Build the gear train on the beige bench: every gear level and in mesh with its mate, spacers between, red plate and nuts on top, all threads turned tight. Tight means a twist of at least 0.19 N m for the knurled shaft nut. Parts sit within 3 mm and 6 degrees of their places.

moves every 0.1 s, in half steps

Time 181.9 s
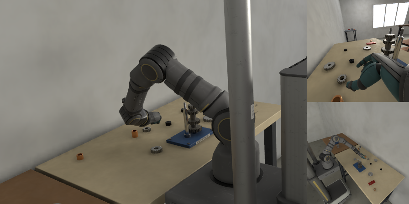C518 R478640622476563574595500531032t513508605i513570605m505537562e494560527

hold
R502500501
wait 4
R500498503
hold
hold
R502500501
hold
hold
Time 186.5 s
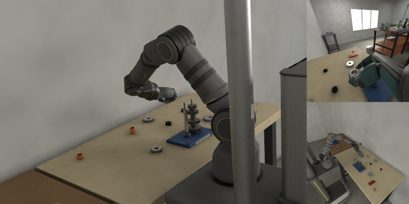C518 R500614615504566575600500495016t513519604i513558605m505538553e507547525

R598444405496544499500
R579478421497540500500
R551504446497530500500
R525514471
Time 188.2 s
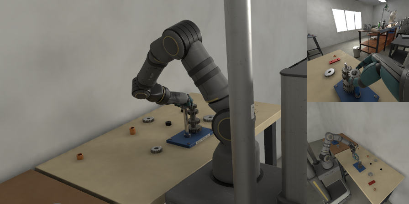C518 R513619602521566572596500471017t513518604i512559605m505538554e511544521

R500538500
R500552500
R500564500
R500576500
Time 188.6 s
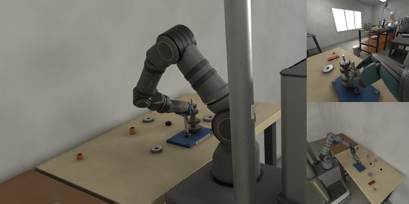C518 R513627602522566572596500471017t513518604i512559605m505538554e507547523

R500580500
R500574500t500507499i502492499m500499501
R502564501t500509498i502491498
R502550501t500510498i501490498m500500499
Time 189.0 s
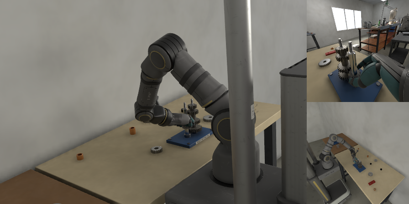C518 R513639602522566572596500471017t512519604i513558606m505537555e501552526

R500538500t500507499i500493499
R500530500m500500499
R500524500m500500501
Rt501507499i501493498
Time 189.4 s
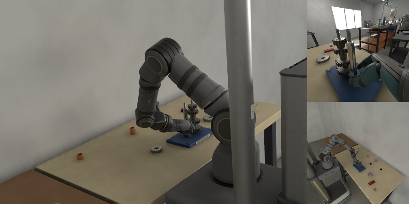C518 R513644602521566572596500471017t512518604i512559606m505537554e498556528

hold
hold
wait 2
Rt500504499i501497499
R498500499t499500500i500500501
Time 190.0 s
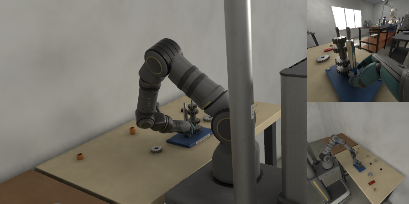C518 R513645602521566572596500472017t513518605i512559605m505538554e498556528

R496498492t500499500i500501500
R488492479500496500500t500498500i500501500
R462482453500482500500t500497500i500502499
R431472428498466499500t500497500i500502500
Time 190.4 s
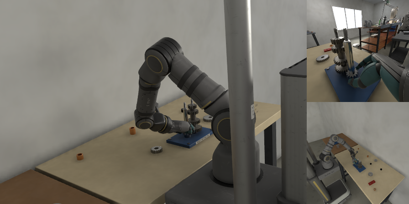C518 R511644599519566572597500474021t512516605i512561605m505538554e499555526

R396466418498450499500t500495500i500506500m500499503
R375466420498438499500m500500505e521462426
R359470436500430500500m500500505
R350476449500426500500m500500505
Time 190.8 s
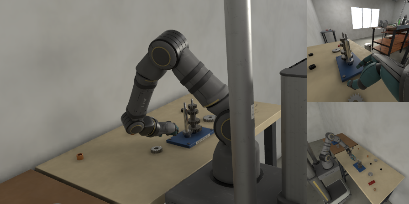C518 R492638587496567574600500505028t512512605i512567605m505537559e502548515

R344482464500426500500
R339486473502426501500
R337492484502426501500
R336498488503424502500
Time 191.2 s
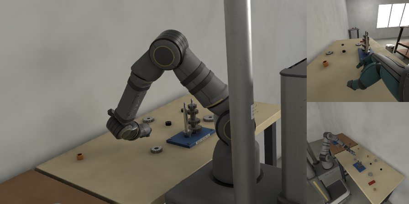C518 R465636581467566567589499545028t512511605i512567605m505537562e501548510

R337506494503422502500
R339512498504420505500
R347522501504424505500
R360530503503432507500
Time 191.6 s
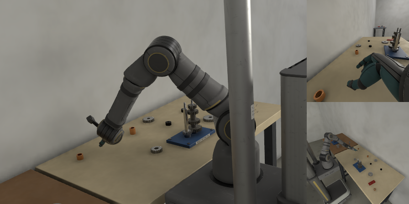C518 R438637579440564548562499578028t512511605i512567605m505537562e497552509

R395530506502452504500
R433526508500470503500e469534502
R469516509
R488508506
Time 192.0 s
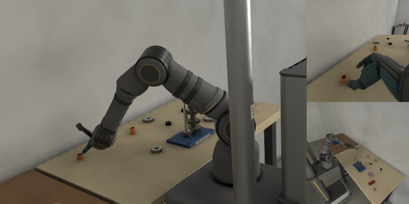C518 R423642579430563534544499590028t512511605i512567605m505537562e491558510

hold
hold
hold
hold
R490510507t500503500i500497500
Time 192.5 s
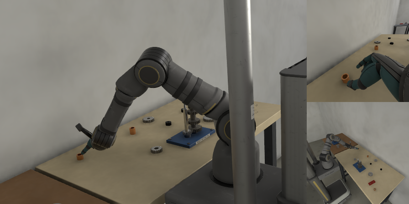C518 R423642580430563534543499590028t512511605i512567605m505537562e491558510

R476522513
R460536521t501508499i501493499m500500499
R454542523t500501500i500499500m500500501
R462536519t500505499i500494499m500499500
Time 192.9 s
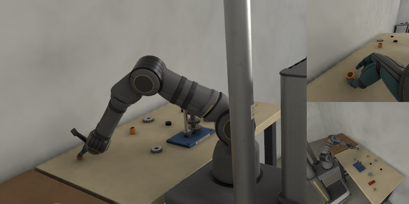C518 R416648583430563534543499590021t513516604i513563605m505537562e486564512

R473524513t500499500i500501500m500500501
hold
hold
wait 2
Rt500504500i500496500
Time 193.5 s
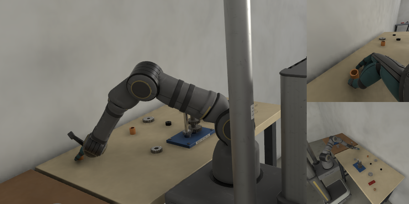C518 R414650584430563534543499590021t513516604i513563605m505537563e484568514

hold
Rt500504500
Rt500504500i500496500
hold
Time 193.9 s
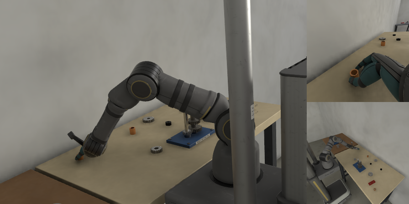C518 R414650584430563534543499590014t513521604i513558605m505537563e484568513

Rt500503500i500496500
Rt500503500i500496500
Rt500499500i500498500
Rt500504499i500497499m500500499
Rt500509498i501492498m500500497
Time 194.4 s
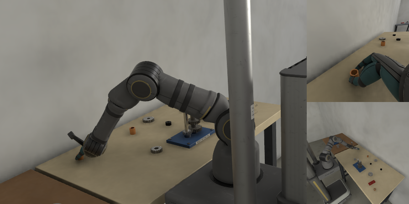C518 R414650584430563534543499590012t513521604i513556605m505537562e484568513

Rt501514496i502488496
Rt501512497m500500497
Rt501512497i501488497m500500497
Rt501512497
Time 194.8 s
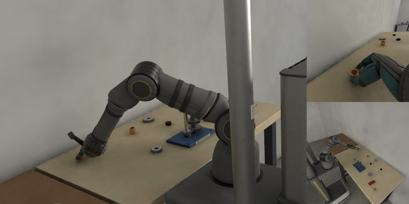C518 R414650584430563534543499590010t513523604i513555605m505537559e484568513

R503494502m500500497
R506486502499502502500
R528468505499512502500
R565448512499530502500i502488496m500500498
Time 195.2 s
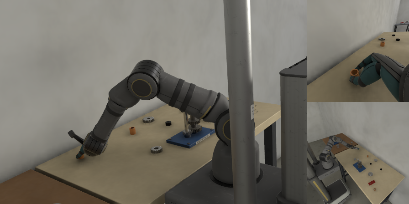C518 R415648584430563535544500590010t513523604i513555605m506537556e485566513

R605432519500546500500
R633426524500556500500
R646426526498556499500m500501498
R651424527498554499500
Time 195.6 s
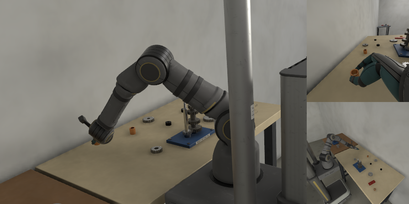C518 R434637588441562552566500575010t513523604i513555605m506537554e493556513

R652422528498548499500
R651418530500544500500
R651418530500542500500
R649418528500542500500
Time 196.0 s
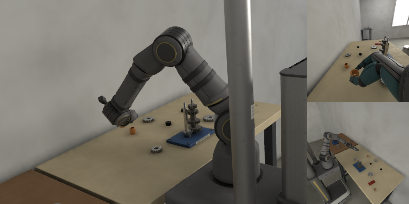C518 R458624592456562565583501556011t513523604i513555605m506538553e506545513

R651420530500542497500
R654424529500544497500
R655434530500548500500
R659448528500556500500
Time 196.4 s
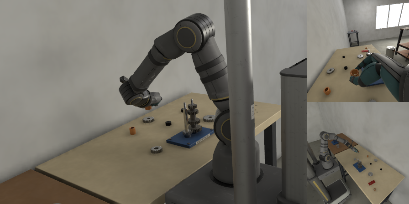C518 R483612597473563573594501535011t513523604i513555605m506538553e521538512

R655466528500560500500
R647490524498564499500
R619506519501554498500
R579516513501538498500
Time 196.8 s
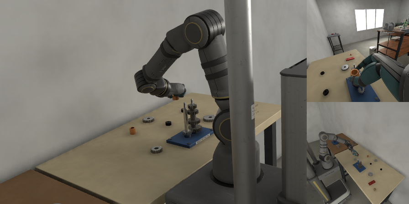C518 R508608601498563578600501502011t513523604i513555605m506538553e525537514

R540516506501520498500
hold
R504506501500504500500
R502502501
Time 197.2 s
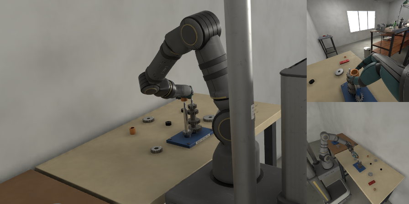C518 R513610602505562578600500493011t513523604i513555605m506538553e523538515

hold
hold
R499508504498500499500
R499518504
R498532503
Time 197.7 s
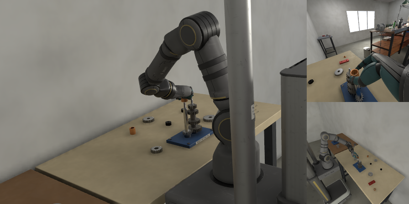C518 R513612602505563578600500493011t513523604i513555605m506538553e522538516

R499540502
R500540500e469512505
R500540500
R500544500
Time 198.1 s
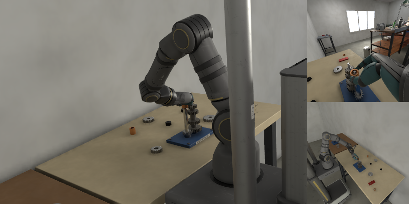C518 R513618602506563578600500493011t513523604i513555605m506538553e517540517

R500554500
R500570503499500502500
R500580503
R499584502
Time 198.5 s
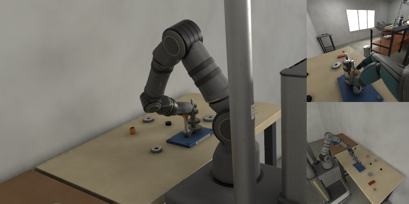C518 R513628602505563578600500493010t513523604i513555605m506538553e510544520

R500580500
R500564500
R502546501
R502526501
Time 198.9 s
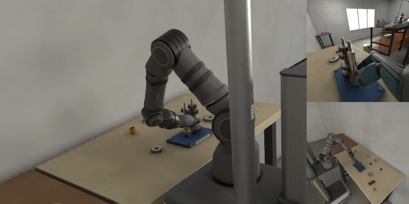C518 R513639602505563578600500493011t513523604i513555605m506538553e503550523

hold
hold
hold
R500500500t501509498i502491498
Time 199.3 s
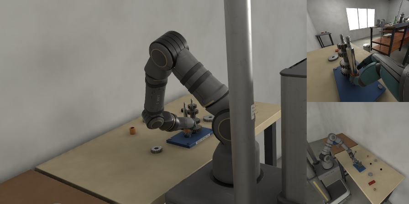C518 R513641602505563577600501493011t513523604i513555605m506538553e502551523

R498500499t500503499i500497499
R497496490t500499500i500501500
R489492477500496500500t500499500
R463484449498480499500t500498500i500502500
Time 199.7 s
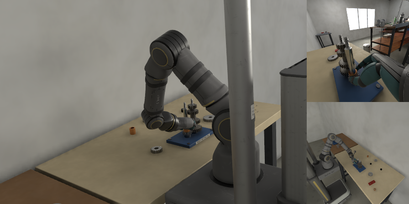C518 R512640600504563577600500494013t513522604i513557605m506538553e503550523

R431476421497462498500t500497500i500502500
R406476401494442498500t500494500i500506500m500500501
R400480396492430497500t500489500i500511500m500499505
R411500404491424499500t500485500i500515500m500498506
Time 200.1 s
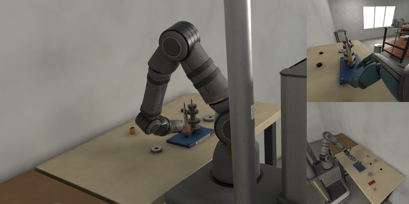C518 R497637585481566573597499525024t513514604i513565605m506537556e509543514

R432520419490428497500m500499506
R455532450492446497500t500492500i500507500m500500505
R472534477494466498500
R485526497
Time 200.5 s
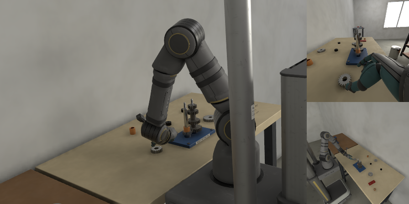C518 R489641576462569562585500552038t513504604i513574605m506537561e512541510

hold
Rm500500501
hold
hold
R493510513t500504500i500496500
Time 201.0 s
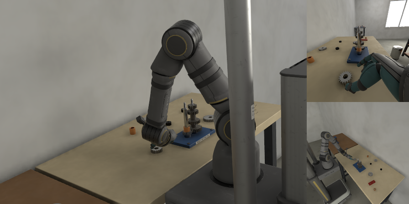C518 R488643576461569561585500553039t513504604i513574605m506537562e511542510

R488522523t500509500i500492500m500500498e462522502
R479536536t500503500i500497500m499500500
R475542541t500499500i500502500
R479536536m500500501
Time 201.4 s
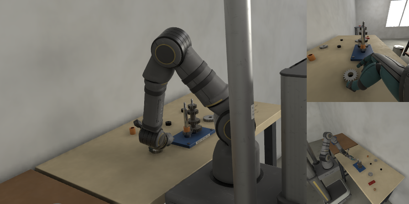C518 R485648581462569561585500553034t513508604i513571605m505537562e504546511

R487524525
R493512513
hold
hold
hold
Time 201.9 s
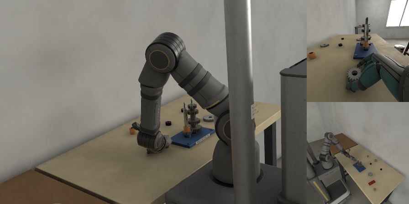C518 R484651583461569561585500553036t513506604i513572605m505537562e499550512

Rt500504500i500497500
Rt500506500i500495500
Ri500495500
Rt500505500i500495500
Rt500504500i500495500
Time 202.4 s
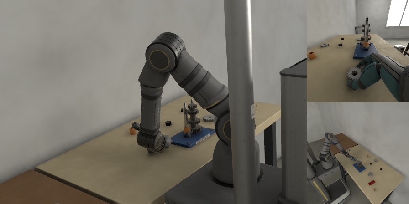C518 R484651583461569561585500553027t513512604i513567605m505537562e500550512

Rt500504500i500495500
Rt500499500i500495500
Rt500503500
Rt500509499i501491499m500500498
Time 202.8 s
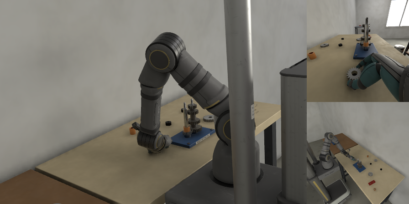C518 R484651583461569561585500553025t513512604i512564605m505537562e500549512

Rt501515498i502488498m500500497
hold
Ri501488498m500500497
R500498503t500508499i500492499m500500497
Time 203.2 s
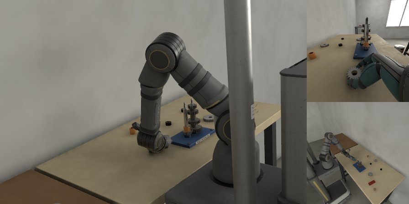C518 R484651583461569561585500553023t513514604i513563605m505537559e500550512

R502490501t500506499i500494499
R505478503m500500497
R517450510500504500500t501507499
R532420521500508500500
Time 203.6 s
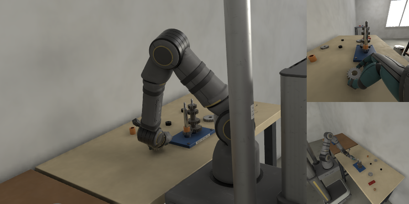C518 R485646584462569562585500552024t513514604i512564605m505537555e502547512

R549394531498518499500t501508499i501493499
R562380540498528499500t501509499i501491499m500501499
R569374545497540498500t501511498i501490498m500501498
R569374547497550498500t501512498i501488498
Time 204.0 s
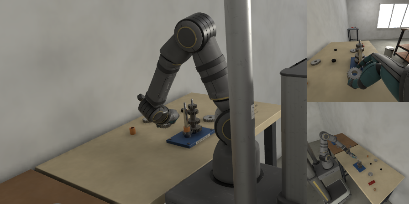C518 R495627591473570566592500538023t513514604i512563605m505538554e520538512

R573376550495558497500t501513498i501487498
R574386551494560498500t502515497i502486497m500500499
R576420552494556498500
R571460548496546499500
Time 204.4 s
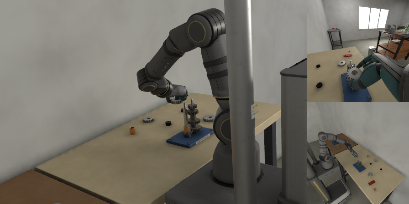C518 R508610599495572569600500507023t513515604i513563605m505538553e528536512

R552494537498530499500t501514498
R529510521
R513512509
hold
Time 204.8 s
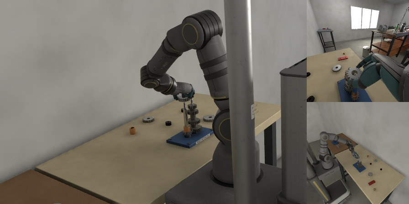C518 R513611602502573569600499497023t513514604i513563605m505538553e524537515

hold
hold
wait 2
R497506500496500502500
R497514500493502503500
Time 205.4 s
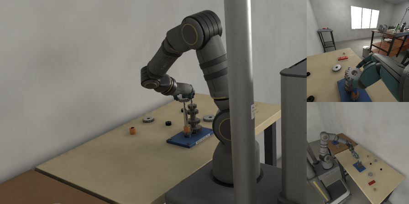C518 R513612602502573568600500497023t513514604i513563605m505538553e524538515

R497526500
R500536500
R500538500
R500536500
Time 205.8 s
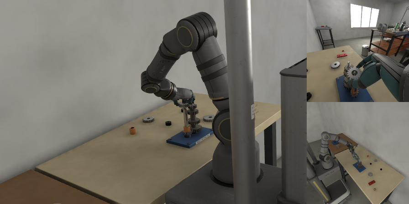C518 R513617602502574567600500496023t513514604i513563605m505538553e521539516

R500534500
R500536500
R502550501
R499562502
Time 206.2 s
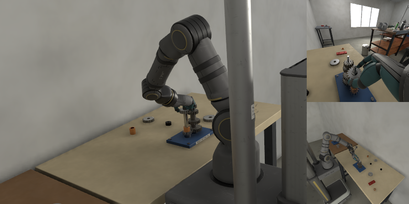C518 R513624602502574567600500496023t513515604i513563605m505538553e517540518

R500566500
R500560500e456524513
R500546500e464522509
R500536500
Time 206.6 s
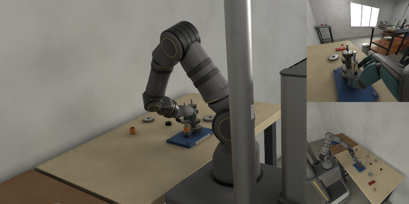C518 R513633602502574567600500496023t513515604i513563605m505538553e510544520

R500528500
R500524500t501510498i501491498
Rt500506499i500494499
Rm500500501
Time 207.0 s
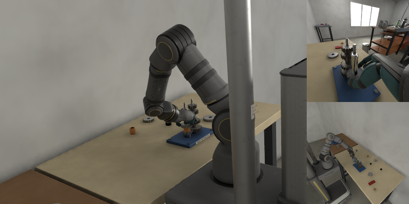C518 R513637602502574567600500496024t513514604i513563605m505538553e507546521

R502502501
Rm500500502
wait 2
R500500500t500503500i500497500
R498498499t500501500i500500501m500500499
R499496492t500499500i500501500
R494488481t500498500i500501500
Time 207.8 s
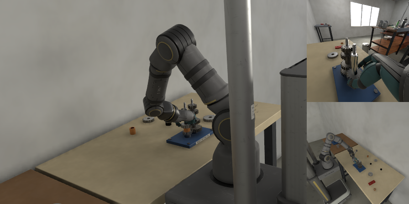C518 R513637602502574567600500496025t513513604i513565606m505538554e507546521

R473464459503498500500t500497500i500502499
R447440447508494499500t500497500i500502500
R414438473513484499500t500495500i500506500m500499503
R392456516517472500500i500505500m500499506
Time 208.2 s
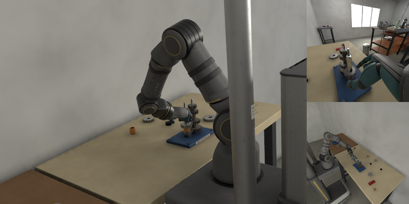C518 R506630595500572569600500500030t513510605i512568605m505537554e512542516

R385490568517462500500m500499506
R388520597516452502500m500500505
R389540610512444504500m500500503e426558531
R387550606508438503500t499500500m500500502
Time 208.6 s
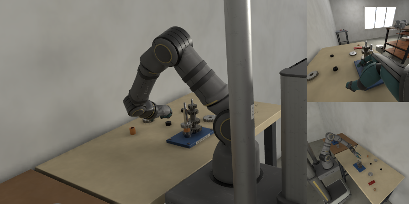C518 R487630608483566574597500523034t513507604i512572605m505536561e503548519

R386554593506438502500
R391554577503442502500
R418546557503456502500
R447534536
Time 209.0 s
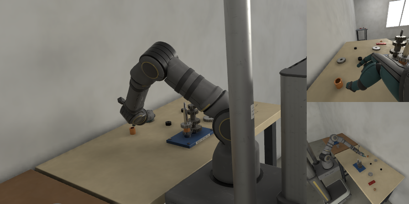C518 R469638621460563566585499552034t512507604i512572605m505536562e494558524

R476520520502488501500
hold
hold
hold
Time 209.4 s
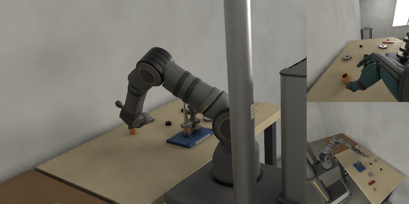C518 R465641623456563564582499557034t512507604i512572605m505536562e492561525

hold
R492510511t500505500i500495500
R484522523499498502500
R475538539i500495500
